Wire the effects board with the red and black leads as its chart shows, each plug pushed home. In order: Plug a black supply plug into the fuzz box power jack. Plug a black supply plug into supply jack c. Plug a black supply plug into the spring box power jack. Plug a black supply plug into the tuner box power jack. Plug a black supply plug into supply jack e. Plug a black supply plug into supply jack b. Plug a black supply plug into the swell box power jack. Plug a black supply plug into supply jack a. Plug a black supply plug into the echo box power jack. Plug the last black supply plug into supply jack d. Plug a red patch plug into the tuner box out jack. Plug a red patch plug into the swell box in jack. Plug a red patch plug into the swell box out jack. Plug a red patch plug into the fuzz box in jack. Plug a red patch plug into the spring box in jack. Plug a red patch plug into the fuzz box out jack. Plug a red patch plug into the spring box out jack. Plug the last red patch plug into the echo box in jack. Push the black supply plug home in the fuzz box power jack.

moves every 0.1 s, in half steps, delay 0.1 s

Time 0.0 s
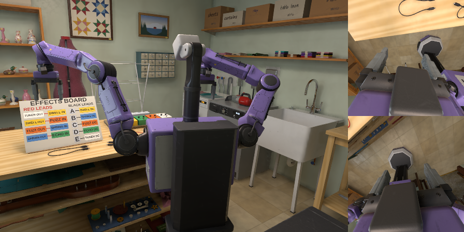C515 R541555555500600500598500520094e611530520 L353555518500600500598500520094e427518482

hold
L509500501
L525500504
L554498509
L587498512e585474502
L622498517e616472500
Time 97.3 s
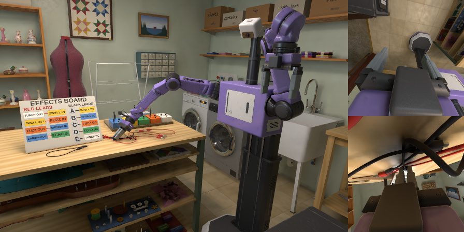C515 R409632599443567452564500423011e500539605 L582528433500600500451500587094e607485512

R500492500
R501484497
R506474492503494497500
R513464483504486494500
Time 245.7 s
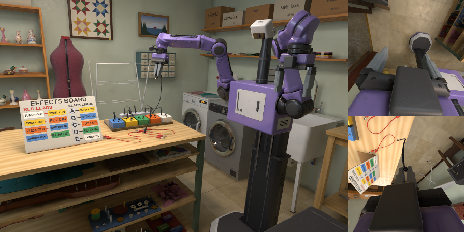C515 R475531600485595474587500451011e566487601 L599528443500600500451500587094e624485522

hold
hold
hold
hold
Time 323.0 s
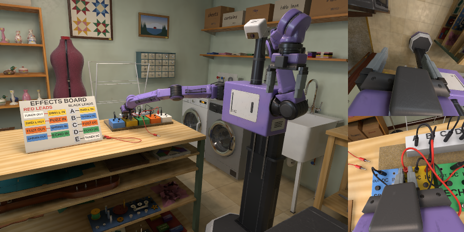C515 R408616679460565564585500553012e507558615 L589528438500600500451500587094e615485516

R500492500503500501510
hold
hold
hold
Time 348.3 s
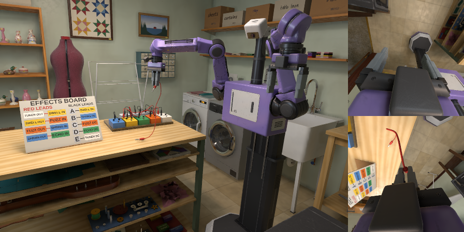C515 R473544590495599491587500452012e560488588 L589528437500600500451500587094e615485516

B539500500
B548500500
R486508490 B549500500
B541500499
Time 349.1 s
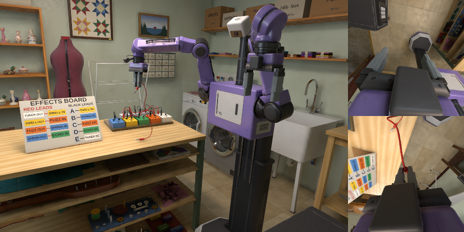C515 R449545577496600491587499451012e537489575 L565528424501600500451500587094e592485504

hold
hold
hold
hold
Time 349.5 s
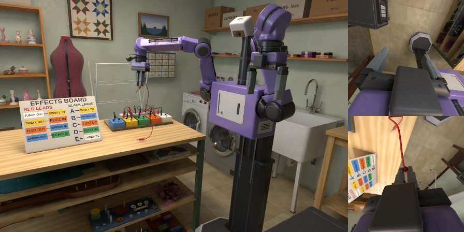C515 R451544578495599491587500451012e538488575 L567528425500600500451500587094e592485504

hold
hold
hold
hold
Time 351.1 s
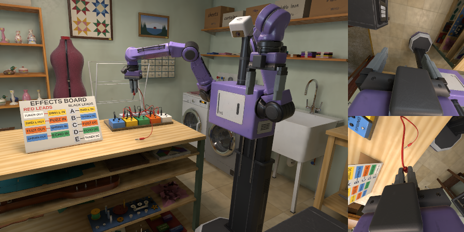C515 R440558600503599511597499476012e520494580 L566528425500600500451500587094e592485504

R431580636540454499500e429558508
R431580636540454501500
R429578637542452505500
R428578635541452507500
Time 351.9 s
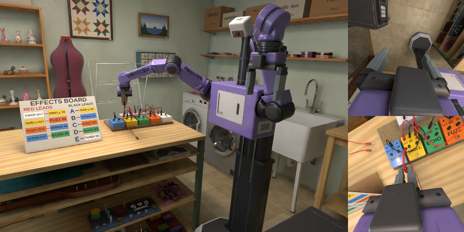C515 R415585646485584551596500529012e498514586 L566528425500600500451500587094e592485504

R445564597523472511500
R457554576513482508500
R469546557
R479532537503496503500
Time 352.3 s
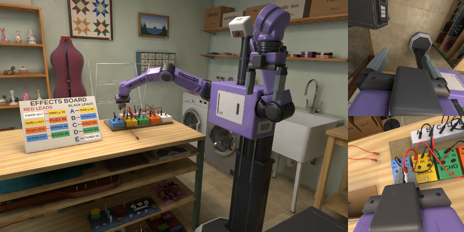C515 R405597663470575559589499545012e490525593 L566528425500600500451500587094e592485504

R487522524
hold
R498504505
hold
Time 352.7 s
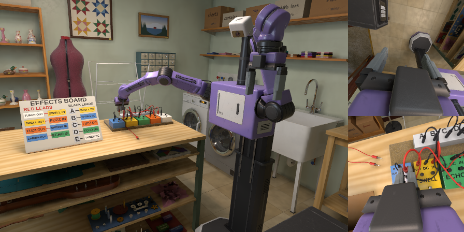C515 R402602668469574559588500547012e488530597 L566528425500600500451500587094e592485504

hold
hold
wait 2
R495504510
R493510522
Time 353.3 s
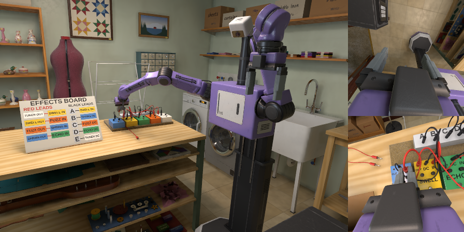C515 R402602668468574559588500547012e488530598 L566528425500600500451500587094e592485504

R490522533
R488530534
R491534524
R496532512
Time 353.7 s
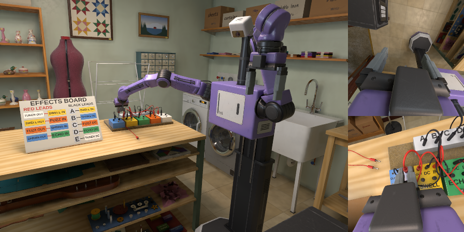C515 R400605673469574559588500547012e486534602 L566528425500600500451500587094e592485504

R499526503
R500518500
hold
hold
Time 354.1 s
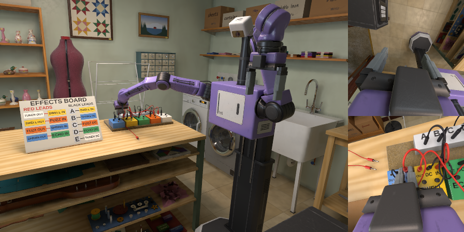C515 R400610674468574560588500547012e486538604 L566528425500600500451500587094e592485504

hold
hold
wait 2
R500510500
R500520500500502500500
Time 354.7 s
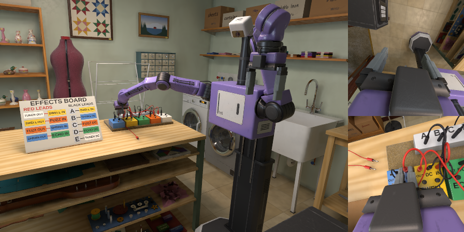C515 R400610674468574559588500547012e485539604 L566528425500600500451500587094e592485504

R498528501500512500500
R498530501500520500500
R499530503500510500500
R499526503500492500500
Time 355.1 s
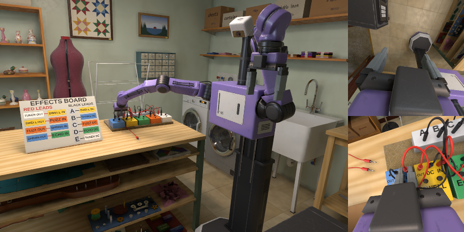C515 R400613674472573562591500541012e485543604 L567528425500600500451500587094e592485504

R499526503497474499500
R499530503495466498500
R499528504497482497500
R499524503497502499500
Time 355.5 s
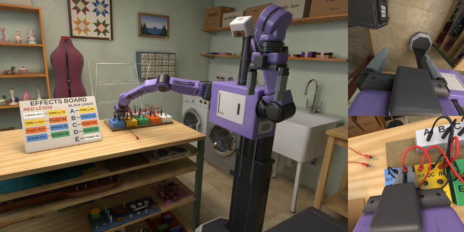C515 R400616674464573558585500553012e485542604 L567528424500600500451500587094e592485504

R499520503497518499500
R498516501497524499500
R498504501497518499500
R498494501
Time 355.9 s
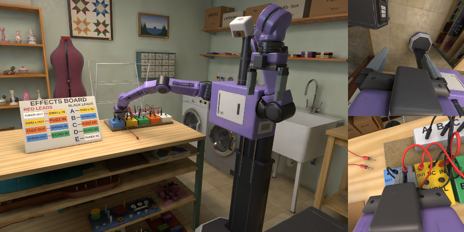C515 R400616674469573561589500545012e485544604 L567528424500600500451500587094e592485504

R500492500
hold
R500492500
hold
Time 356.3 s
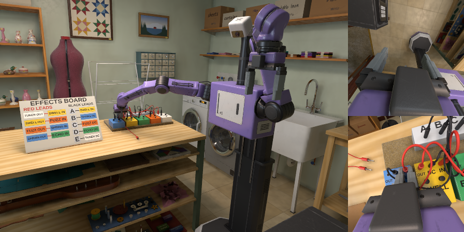C515 R400616674472575560590500543012e485544604 L566528425500600500451500587094e592485504

hold
hold
R500492500503500501510
hold
hold
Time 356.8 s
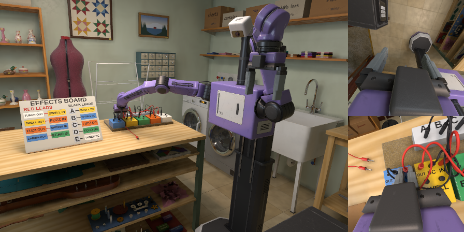C515 R399616674472574560590500543022e485544604 L566528425500600500451500587094e592485504

R502500499500500500500
R501498497
R504490492
R509476482
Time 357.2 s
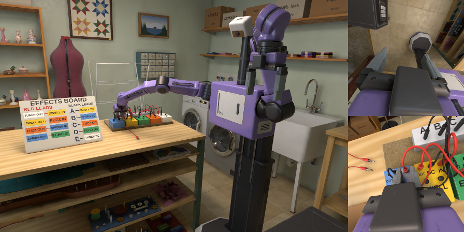C515 R400615674471574561590500543022e485544604 L566528425500600500451500587094e592485504

R514458468497500499500
R520440455492500496500
R529424443483500493500
R538424438472502486500
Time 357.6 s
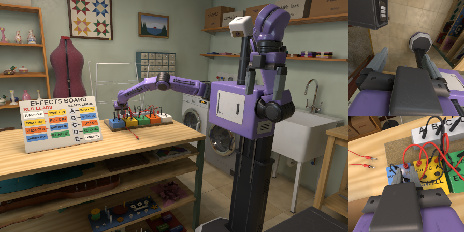C515 R402609670472575560590500543022e486537600 L566528425500600500451500587094e592485504

R545432434457502481500
R554452430447504476503
R559476427440504472500
R565494425434504470500
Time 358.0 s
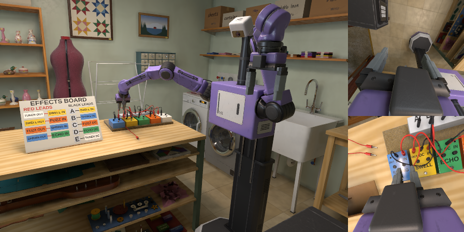C515 R409598659480588543591501542025e492521602 L567528425500600500451500587094e592485504

R567502424433504470503
R567506424431504471504
R567514426431504471500
R566526426431504471500
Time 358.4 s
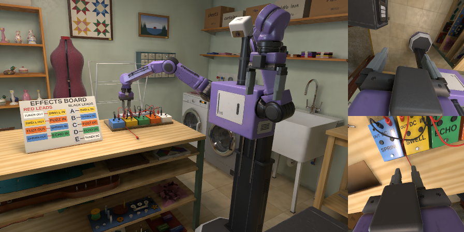C515 R420597646496600508592500539029e496515613 L566528425500600500451500587094e592485504

R564544429431504473500
R561562432429504474500
R557576434429504474500
R553580439432504475500
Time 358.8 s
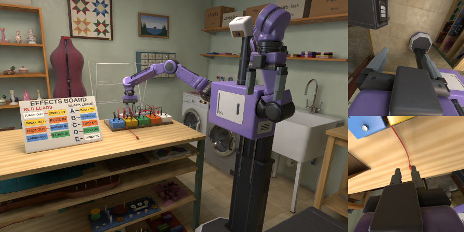C515 R431604634512594469593500537029e497518626 L567528425500600500451500587094e592485504

R547574446439504477500
R540560457449504482500
R530542471464504487500
R519524483477504493500
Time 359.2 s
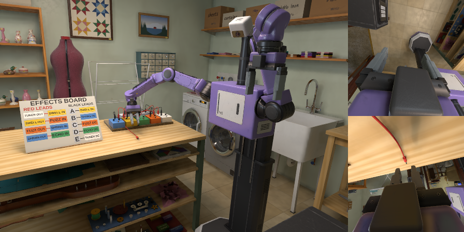C515 R440616625524575438593499536029e496533636 L566528425500600500451500587094e592485504

R510512492
hold
hold
hold
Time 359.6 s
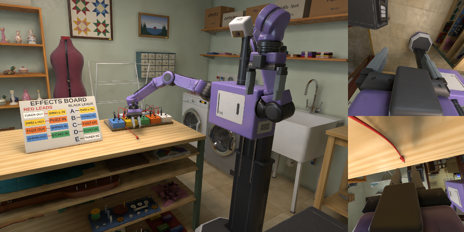C515 R442620623525567431594500534029e496538639 L567528425500600500451500587094e592485504

hold
R502504493
R503508484500498500500
R504518469
R504526456500496500500
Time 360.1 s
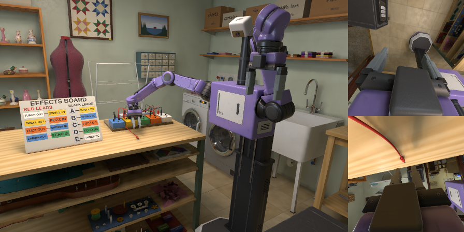C515 R442621621526567431594500534029e496538639 L567528425500600500451500587094e592485504

R505534447500496500500
R506538445
R507538453500498500500
R507534464
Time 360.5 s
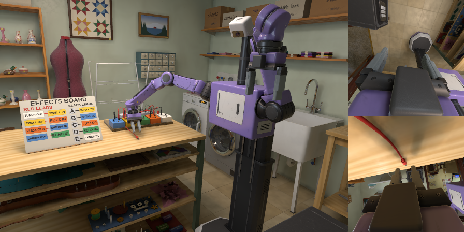C515 R443626613527567431593500536029e494538635 L566528425500600500451500587094e592485504

R505526479
R502518489
hold
hold
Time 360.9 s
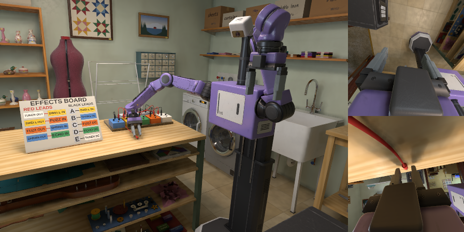C515 R444631609527567431593500537029e492540633 L566528425500600500451500587094e592485504

hold
hold
R500500500500500500484
R500504500
R500512500
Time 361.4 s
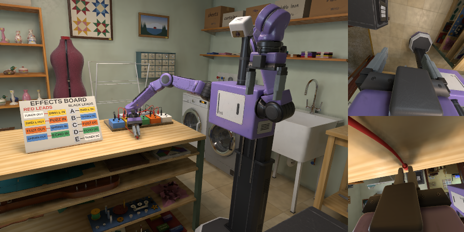C515 R444631609527567431593500537013e492540633 L566528425500600500451500587094e592485504

R500518500
R500516500
R500512500
R500506500
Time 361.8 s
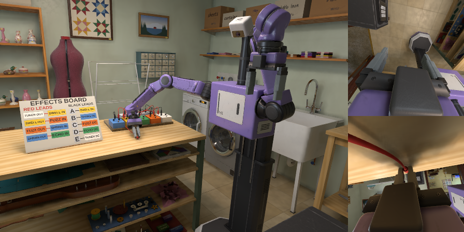C515 R444633609527567431593500537014e492542633 L567528425500600500451500587094e592485504

R500504500500500500493
R500504500500500500493
R500502500500500500493
R500494500
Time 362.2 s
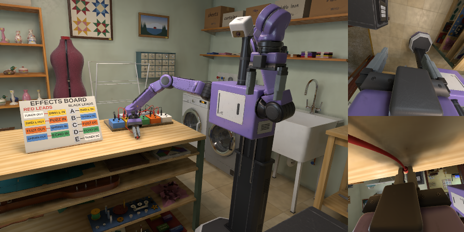C515 R444633609527567431593500537013e492542633 L567528425500600500451500587094e592485504

R500480500
R500458500503498501500e505462496
R503436503504498501500
R508422516512492504500
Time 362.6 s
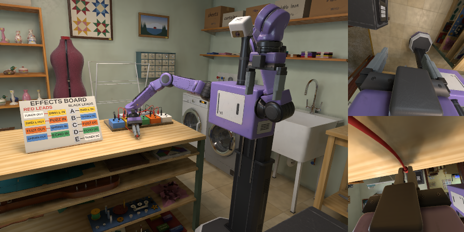C515 R444629609527568431593500537013e492539633 L566528425500600500451500587094e592485504

R513416531522488507500
R519420555535480515500
R523424572545474520500
R526428588554470528500
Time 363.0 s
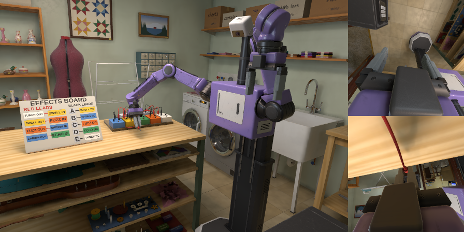C515 R446616615527578443590501544013e496525632 L566528425500600500451500587094e592485504

R527428596557468531500
R527428601559466535500
R525426602557466537500
R523428602555466542500
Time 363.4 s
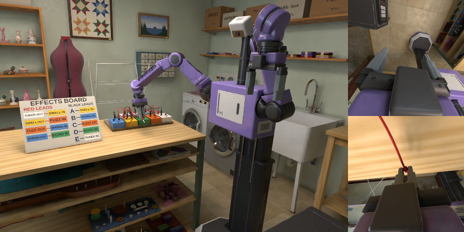C515 R450604631517595476580501560013e505506624 L566528425500600500451500587094e592485504

R521430603553472543500e574424432
R518442608551484544500e561442430
R517454615550498542500
R514472624550516540500
